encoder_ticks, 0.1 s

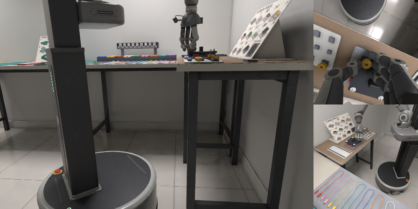R joints 37 37 30 116 -42 41 -68, 530 -95 914, 0 0 -100, 30 95 0, 24, tips 0 -23 176, 30 14 176, 0 25 178, -30 13 176. Torso joints 815. Base. Camera -253 -997 909, 51 82 -26, 85 -53 -2
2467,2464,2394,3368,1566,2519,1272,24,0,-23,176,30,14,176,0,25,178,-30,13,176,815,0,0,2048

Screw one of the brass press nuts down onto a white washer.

2414,2449,2330,3368,1646,2495,1532,9,0,-12,172,30,14,176,0,17,176,-30,14,177,815,0,0,2048
